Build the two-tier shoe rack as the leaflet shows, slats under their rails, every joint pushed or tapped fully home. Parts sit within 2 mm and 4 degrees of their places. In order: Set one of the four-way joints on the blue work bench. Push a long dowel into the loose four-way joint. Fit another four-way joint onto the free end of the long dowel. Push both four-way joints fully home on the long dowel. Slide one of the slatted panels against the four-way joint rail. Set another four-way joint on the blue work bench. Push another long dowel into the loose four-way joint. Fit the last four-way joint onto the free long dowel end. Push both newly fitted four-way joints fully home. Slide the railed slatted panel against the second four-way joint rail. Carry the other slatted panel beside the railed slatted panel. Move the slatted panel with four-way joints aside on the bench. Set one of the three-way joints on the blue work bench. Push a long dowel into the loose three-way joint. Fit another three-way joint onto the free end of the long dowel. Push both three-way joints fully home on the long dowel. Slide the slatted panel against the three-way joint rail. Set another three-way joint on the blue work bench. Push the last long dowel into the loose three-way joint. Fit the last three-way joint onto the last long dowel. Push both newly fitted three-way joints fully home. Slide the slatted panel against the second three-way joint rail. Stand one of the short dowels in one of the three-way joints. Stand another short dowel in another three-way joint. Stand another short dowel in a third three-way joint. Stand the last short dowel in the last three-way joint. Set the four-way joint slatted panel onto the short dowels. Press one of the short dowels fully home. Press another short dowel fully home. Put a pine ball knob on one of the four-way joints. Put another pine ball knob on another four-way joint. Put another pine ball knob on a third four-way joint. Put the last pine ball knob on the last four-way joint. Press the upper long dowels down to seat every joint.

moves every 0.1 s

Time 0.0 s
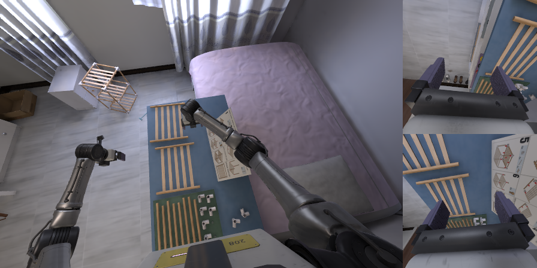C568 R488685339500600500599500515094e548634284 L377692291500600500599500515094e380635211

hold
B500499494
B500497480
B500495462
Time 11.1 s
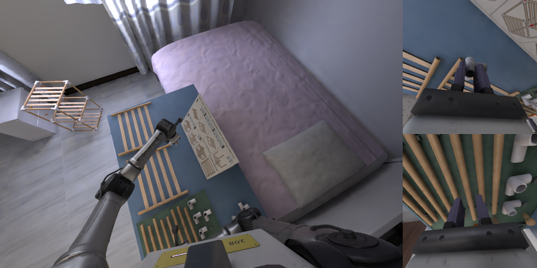C568 R473705185501600500592499540026e550661216 L457699321500600500573500432020e417641252

R496514497
R500505500
hold
hold
hold
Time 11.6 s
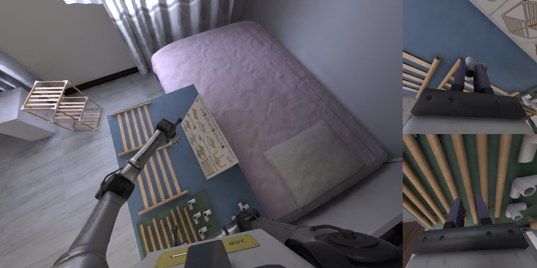C568 R473707185500600500592500540026e549660215 L457700321500600500573500432020e416641252

hold
hold
R500516500e498500503
R500530500e498500503
R500527501
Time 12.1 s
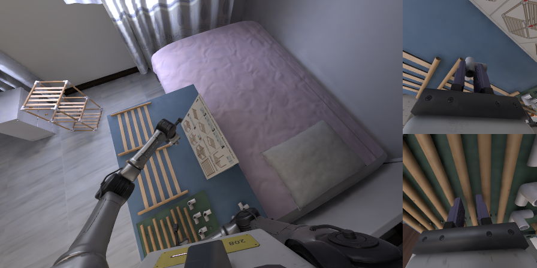C568 R473715185501600500592499540026e548660216 L457699321500600500573500432020e416641251

R499516500499501501474
R499508499
R500503500500500500500
hold
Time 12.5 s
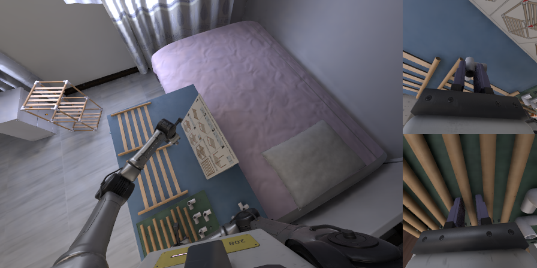C568 R473718185500600500592500540021e548660215 L457699321500600500573500432020e416641252

R500500500
hold
hold
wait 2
R500486500 L502493486
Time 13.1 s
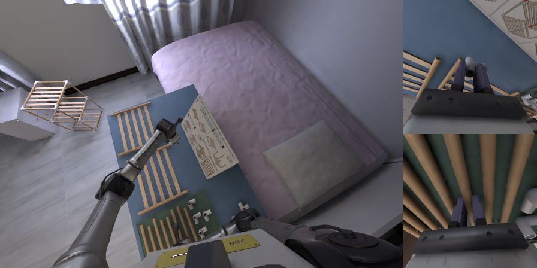C568 R473718185500600500592500540014e548660215 L457699321500600500573500432020e416641252

R500470502 L504486472
R501459508e504500509 L503486465
R504455520e504500516 L503489469
R507459538e508501525 L503499480
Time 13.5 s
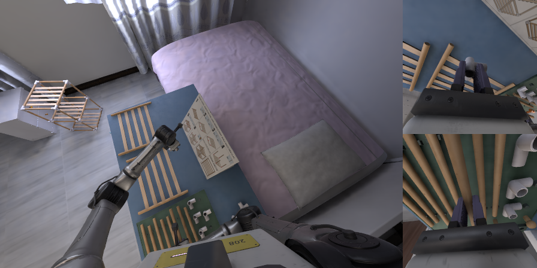C568 R474702189500600500592501540014e550661219 L458694309500600500573500432020e410644243

R509468552e511500532 L502509489
R510480561e514498538 L501509495
R510489565e516496540
R511496566e518494540
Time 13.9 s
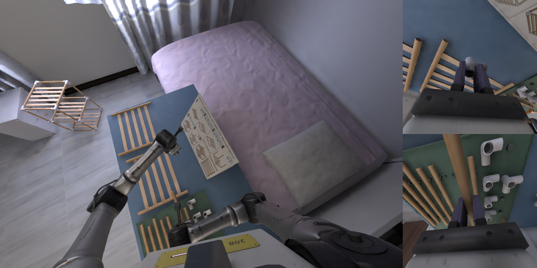C568 R478692213500600499592500540014e556660234 L459697305500600500573500432020e409645240

R511500566e519492539
R511504565500499500500
R511508564
R509512558
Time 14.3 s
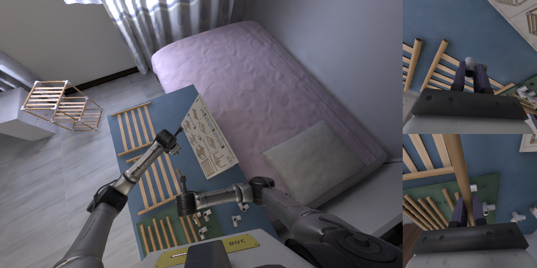C568 R484694240500600499591500541014e565656249 L459697306500600500573500432020e409645240

R506516550
R500518537e502493517
R496517527e497495513
R496509514 L500500500
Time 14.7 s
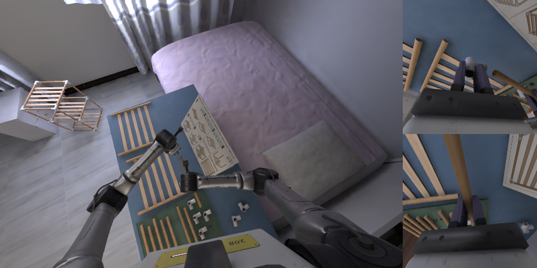C568 R485701258500600499591500541014e566653256 L459697306500600500573500432020e409645240

R498503504
hold
hold
hold
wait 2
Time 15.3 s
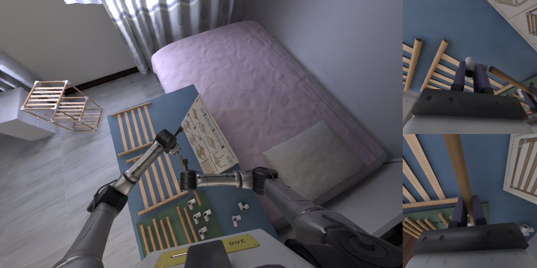C568 R484701259500600499591500541014e566653257 L459697306500600500573500432020e409645241

L502501495
L504503490499501499500
L503503492
L501501497
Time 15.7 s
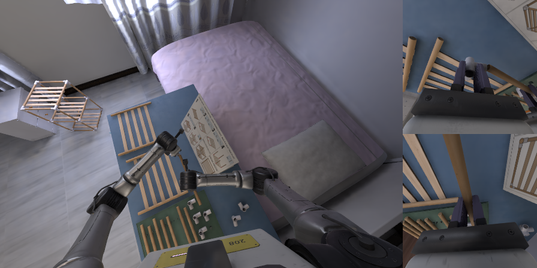C568 R484701259500600499591500541014e566653257 L460697303501600499573499431020e409645239

L503500502
L507500503
L509500503500505500500
L507500502501511500500
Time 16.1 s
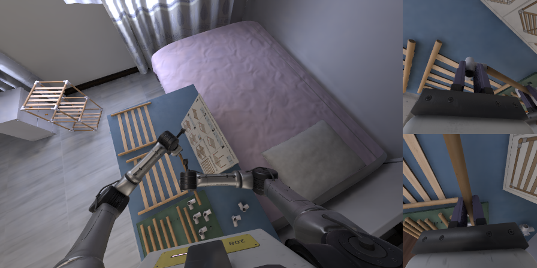C568 R485701259500600500592500540014e566653257 L462697304500600499571499429020e411646240

L505499501501513499500
L504499500500513499500
L505500500500513500500
L505500501500513500500
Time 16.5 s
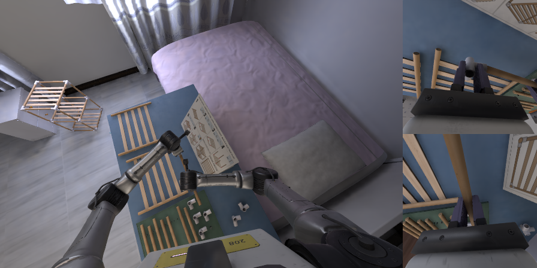C568 R484701259500600500592500539014e566653256 L464697304500600499555499417020e410644242

L505500500500513499500
L504500499500512499500
R498500501 L503500497499507499500
R498500503501499500500 L502500496
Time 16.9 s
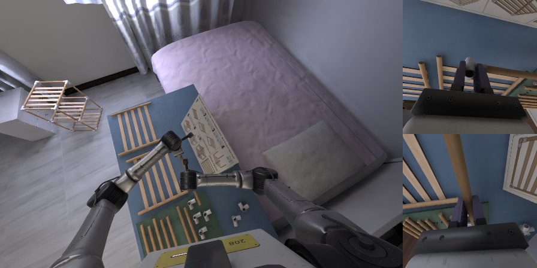C568 R484701259500600499592500540014e566653257 L465697303501600499541498409020e410643244

R498499504502499501500 L501500495499500499500
R498499505 L501501493498500499500
R498499506
hold
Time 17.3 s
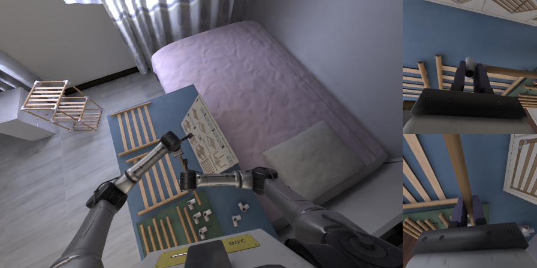C568 R484701259500600500591500541014e566653257 L465697303501600499540499409020e409643243

L502501495
hold
R498500505501500500520
hold
R499499505
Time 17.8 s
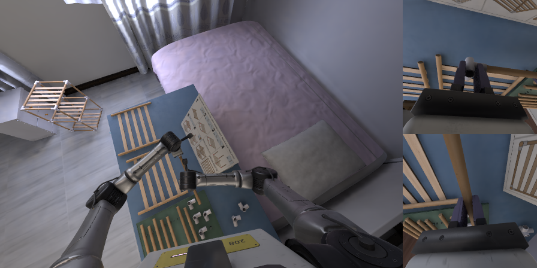C568 R484702259500600500591500541014e566653257 L465697303501600499540499409020e409643243

hold
hold
hold
hold
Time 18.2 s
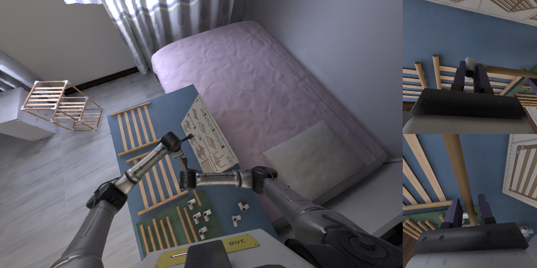C568 R484701261500600501591500541034e565653257 L465697301502600497540497409020e409644243

hold
R500486499
R503473497500499500516
R515472489500491500500
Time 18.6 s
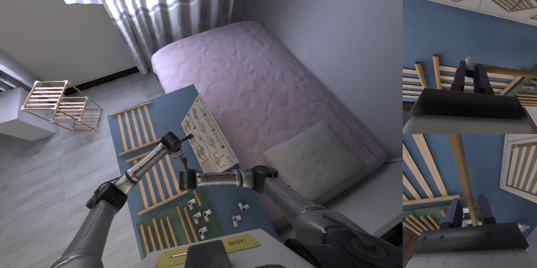C568 R485694260499600501591500543034e566652258 L465697301502600497541497409020e409644243

R531479478500482500500
R544491467500475499500
R550501462500471499500e544490503
R552506460499469499500e545488503
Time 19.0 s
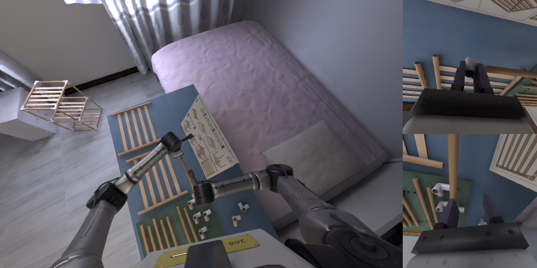C568 R503691245499600501568499573050e581650259 L465698301502600497541497409020e409644243

R552506461499469499500e543486501 L499500503
R552506460499469500500e541486498 L496502516
R552506460500469500500e539485497 L492504531
R553506461500469499500 L490504542501500501500
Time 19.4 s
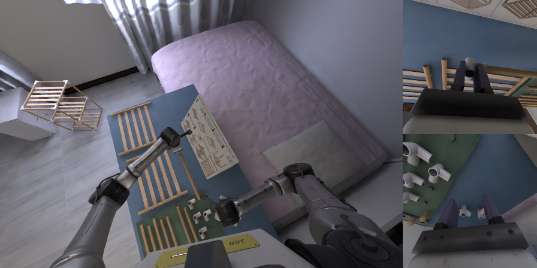C568 R525693228499600501528499596050e598643258 L463699310502600497541497409020e411642247

R551506462499470499500 L489504545502500501500
R547508465499472499500 L489505543
R540510470499476500500 L490504537501500500500
R527516480499483500500e512493498 L494502522
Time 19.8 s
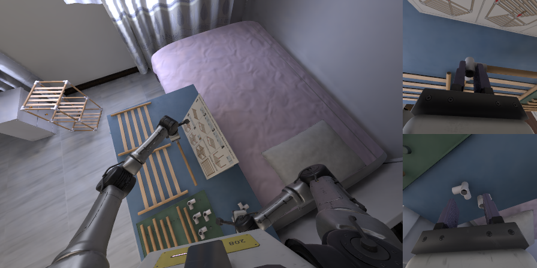C568 R543697213499600500490500599050e611637255 L459701327501600499541498409020e418637258

R515519488500490500500e502498500
R505514495e498501500
R501505498500499500500e499501499 L499500499
Re499500500
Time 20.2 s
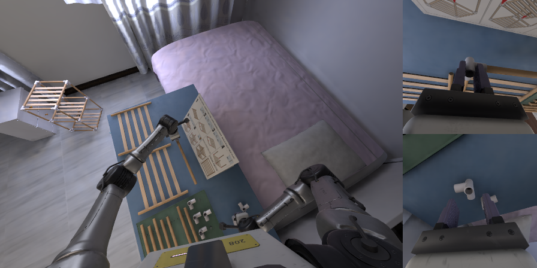C568 R545702211499600500484500599050e612637255 L459701328501600499541499409020e419637259

hold
hold
hold
hold
R494513499500500499484
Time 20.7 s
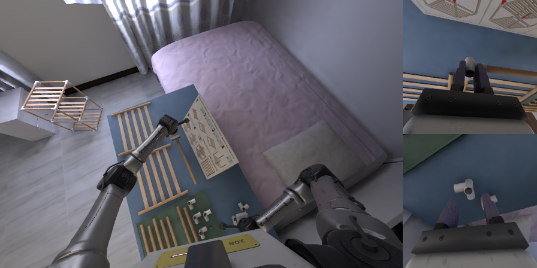C568 R545702211500600500484500599050e612637255 L459701328501600499541499409020e419637259

R489526498
R490524498
R497515499
R501508500500500500460
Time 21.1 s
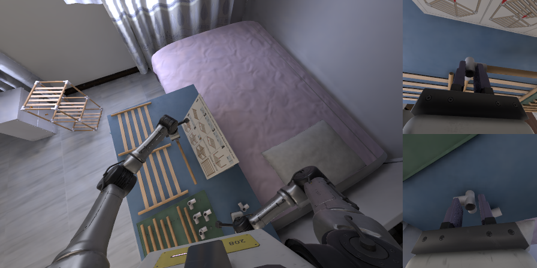C568 R542711211501600500484500599030e607641254 L459701328501600499541499409020e419637259

R501504500
hold
hold
hold
R500486500
